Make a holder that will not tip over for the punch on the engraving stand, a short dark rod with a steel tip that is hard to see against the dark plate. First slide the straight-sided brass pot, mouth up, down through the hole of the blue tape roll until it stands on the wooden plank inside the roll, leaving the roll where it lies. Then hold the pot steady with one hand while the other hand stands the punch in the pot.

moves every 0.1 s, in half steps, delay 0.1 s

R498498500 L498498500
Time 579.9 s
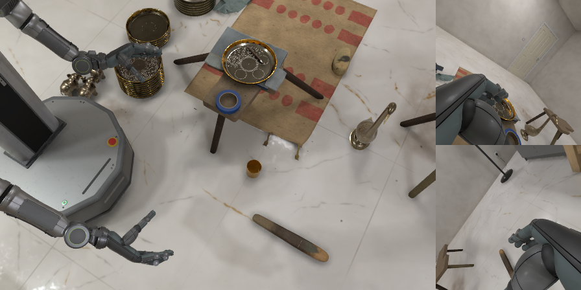C565 R455789307581526552539542418114t518487647i525624648m505625649r485625645l467623622e339716331 L436783466588527461458507410114t518513647i525376648m505376649r485375645l467377622e327710479

hold
Li501500500r500513501l500503501
Li502500500m501500500r500549492l502526508
Li503500500m502500500r502570465l507563495
R500498502 Lm503500500r503560437l509572462
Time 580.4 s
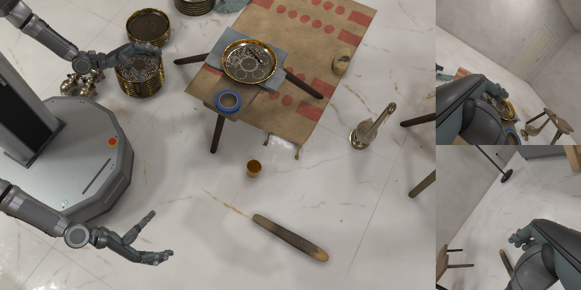C565 R455789307581526552539542418114t518487647i525624648m505625649r485625645l467623622e339716331 L436783466588527461458507410114t518513647i526376649m505376649r485408643l468393628e327710479

Lm502500500r503529444l505546445
Ll502514455
Ll500500480
Li500501500r500500497l501500494
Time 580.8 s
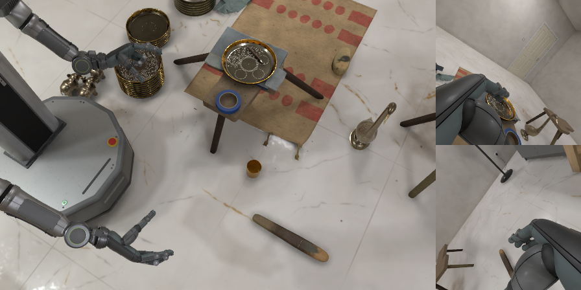C565 R455789307581526552539542418114t518487647i525624648m505625649r485625645l467623622e339716331 L436783466588527461458507410114t518513647i528376648m508376649r488452580l474454575e327710479

R498494498 L504498498500502500500t500497501i500506501m500504500l501500497
R500488498 L508498497498506498500t500493501i500507501m500505500
R500476496 L519496487496514498500t500491501i500506500m500505500
R504462498 L530496478494522498500t500495500i500504500m500505500
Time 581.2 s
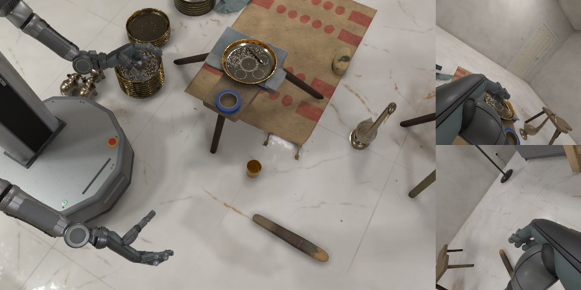C565 R455788307581526552539542418114t518487647i525624648m505625649r485625645l467623622e338717331 L437783465587526459456507410109t518508648i528383650m508380649r488453578l475454571e328710480

R506446496 L538494467492528499500t500497500m500505500
R508434495 L543496459492532501500t500497500i500502500m500503500
R508424495500500498500 L545498451492536503500t500499500i500501500
R511412493 L548502443492538505500m500501500
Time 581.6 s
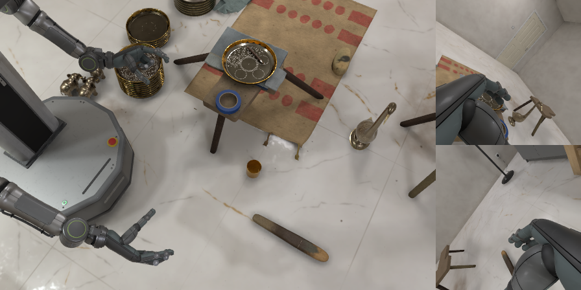C565 R456779306581527552539542418114t518487647i525624648m505625649r485625645l467623622e334718334 L443782459580524444442503419100t518503648i528386649m507384649r488453578l475454571e332711483

R513400493 L550506437491540509500i500499500
R513394489 L553512435493538514500
R513392489 L559518436497536518500
R513392489 L564526440500532522500
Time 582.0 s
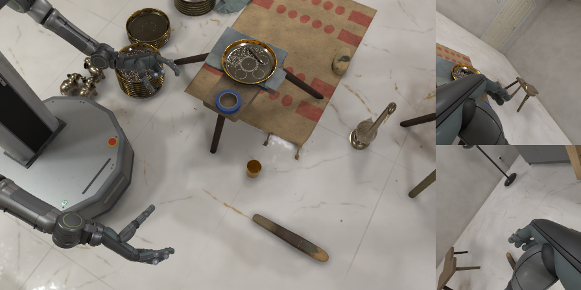C565 R458763305581526552539542418114t518487647i525624648m505625649r485625645l467623622e331719337 L451784447564525427425496434100t518503648i528385649m507385649r488453578l475454571e340713487

R513392491 L572530441506526526500
R513392491 L582532444510522531500
R513404493 L578528447512516529500
R508428495 L559518462510510523500
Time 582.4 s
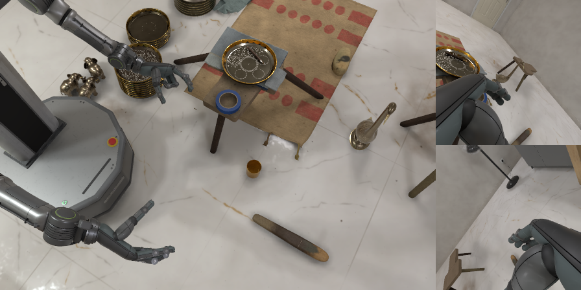C565 R461744303581527552539542418114t518487647i525624648m505625649r485625645l467623622e331719338 L464790437547535419417485446100t518503648i528385649m507385649r488453578l475454571e353716488

R504454496 L536510474509506515500
R502470498 L523504484505504508500
R502474498 L519504485506502506500
R502478498 L517504485503502508500
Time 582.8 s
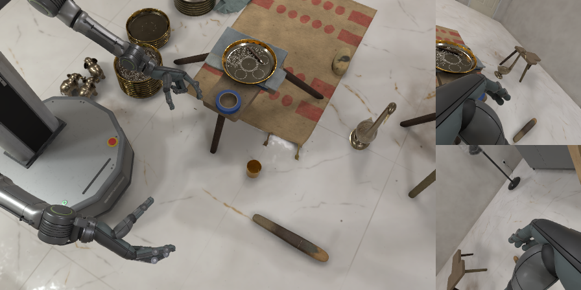C565 R462736303581526552539542418114t518487647i525624648m505625649r485625645l467623622e332719337 L470792432540543419417480448100t518503648i528385649m507385649r488453578l475454571e361718487

R502478498 L519504483503504508500
R500476498 L519504485503502508500
R500476498 L521504487506502506500
R500476498 L521504487506502506500
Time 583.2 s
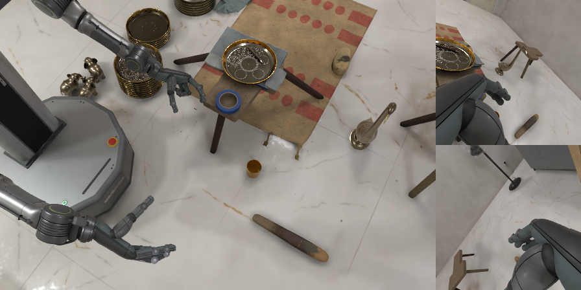C565 R463733302581526552539542418114t518487647i525624648m505625649r485625645l467623622e333719336 L474793429536546419417477450100t518503648i528385649m507385649r488453578l475454571e365719486

R504456496 L538504471509502513500
R509428493 L560506448512502523500
R513404491 L581500431518502529500
R515396491 L591492428522498532500
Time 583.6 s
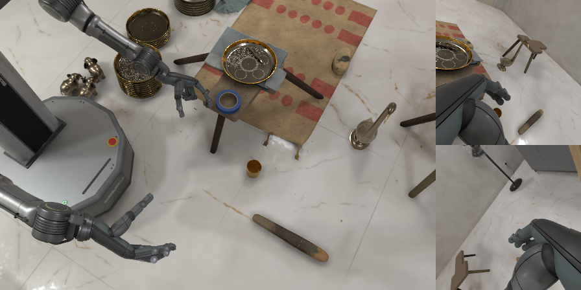C565 R464724301581526552539542418114t518487647i525624648m505625649r485625645l467623622e334718335 L481795424531553421419472449100t518503648i528385649m507385649r488453578l475454571e372720483

R513398491 L592480438526490526500
R511404493 L594470452529484520500
R508416495 L590458468531476512500
R506430496 L590450480530472506500
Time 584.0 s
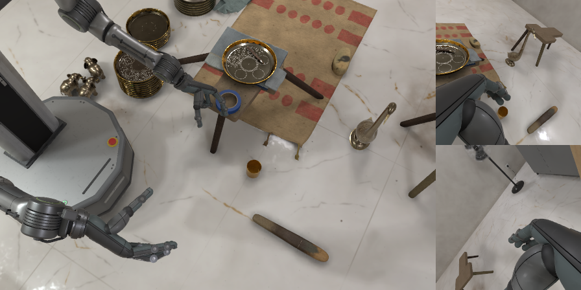C565 R466709300581526552539542418114t518487647i525624648m505625649r485625645l467623622e340716330 L495794415525566429425467442100t518503648i528385649m507385649r488453578l475454571e389720473

R504450496 L583440490528468500500
R502466496 L579432495526468494500
R500480498 L572424497525466492500
L568420499521464489500
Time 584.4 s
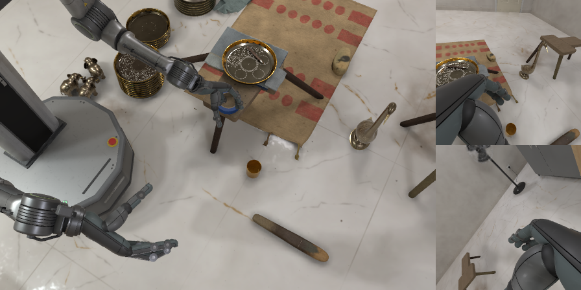C565 R467699299581526552539542418114t518487647i525624648m505625649r485625645l467623622e344714327 L512783414536578449439478424100t518503648i528385649m507385649r488453578l475454571e401719463

L562416500519464487500
L558412502517464485500
R498498500 L550414503515466483500
L542418503513470483500
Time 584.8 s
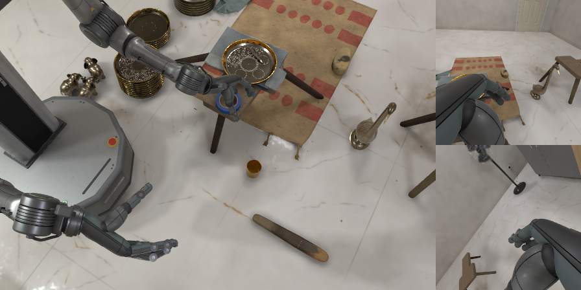C565 R467699299581526552539542418114t518487647i525624648m505625649r485625645l467623622e344714327 L524769415551580467456491411100t518503648i528385649m507385649r488453578l475454571e410716454

L530434502511476487500
L520450501507482490500
L510470501504488494500
hold
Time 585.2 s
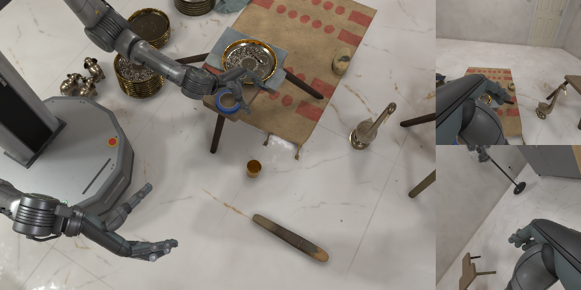C565 R467699299581526552539542418114t518487647i525624648m505625649r485625645l467623622e344714327 L530759416560577478467499406100t518503648i528385649m507385649r488453578l475454571e416714447

hold
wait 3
R496496500
L498496500
hold
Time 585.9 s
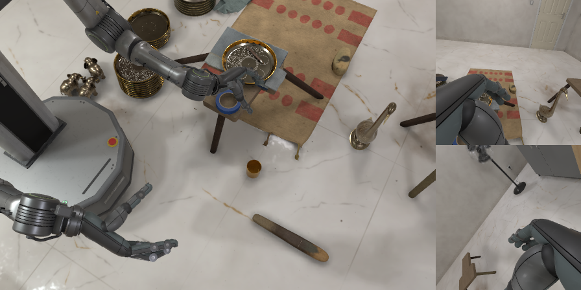C565 R467699299581526552539542418114t518487647i525624648m505625649r485625645l467623622e344714327 L530757416561577481470500405100t518503648i528385649m507385649r488453578l475454571e417713446

hold
R498498502
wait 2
R498500500 L498500502
R498508500e502508496 L498508502e502508500
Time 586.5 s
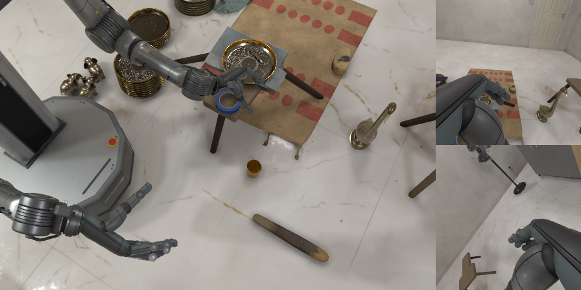C565 R467698299581526552539542418114t518487647i525624648m505625649r485625645l467623622e344714327 L530757416561577481470500405100t518503648i528385649m507385649r488453578l475454571e417713446

R498518500e502518496 L498518502e502520500
R498530500e502532496 L498530500e502532498
R498538500e502542496 L498538500e502542498
R498548500e502548498 L498548500e502548498
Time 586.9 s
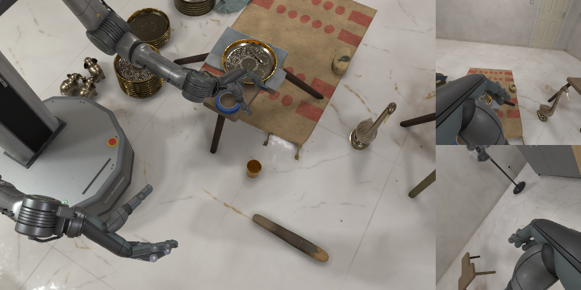C565 R467701299581526552539542418114t518487647i525624648m505625649r485625645l467623622e344717327 L530760416561577481470500405100t518503648i528385649m507385649r488453578l475454571e417716446

R498558500e500552500 L498556500e502552498
R498564500e498554502 L498564500e502552496
R498560502e500554500 L498558500e502552498
R498554502e502552498 L498554500e502552498
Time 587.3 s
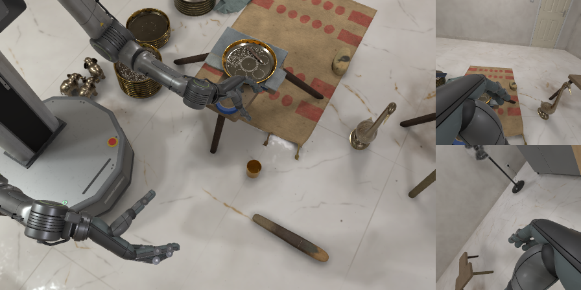C565 R467713299581526552539542418114t518487647i525624648m505625649r485625645l467623622e343726327 L530771416561577481470500405100t518503648i528385649m507385649r488453578l475454571e417725446

R498550502e502552498 L498548500e502552498
R498550500e502552498 L498550500e504552498
R498552500e502552496 L500552500e504552498
R498554500e502552498 L500554500e504552498
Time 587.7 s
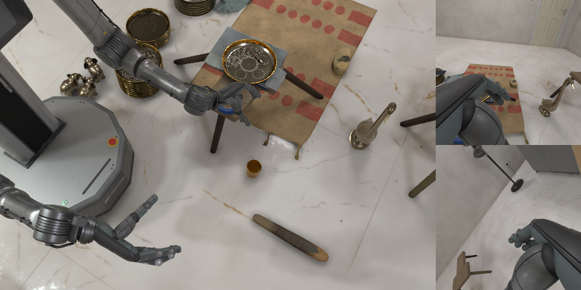C565 R467722299581526552539542418114t518487647i525624648m505625649r485625645l467623622e343735327 L530780416561577481470500405100t518503648i528385649m507385649r488453578l475454571e417734446

R498550500e502552496 L500550500e502552500
R498552500e502552498 L498550500e502552500
R498548500e502552496 L498548500e502552500
R498552500e502552498 L498552502e502552500
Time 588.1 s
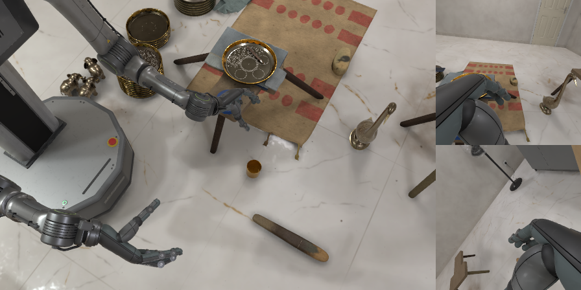C565 R467731299581526552539542418114t518487647i525624648m505625649r485625645l467623622e343744327 L530790416561577481470500405100t518503648i528385649m507385649r488453578l475454571e417743446

R498550500e502552498 L498550500e502552500
R498552500e502552498 L498550500e502552500
R498552500e502552498 L498552500e502552498
R498550500e502552498 L498550500e502552500
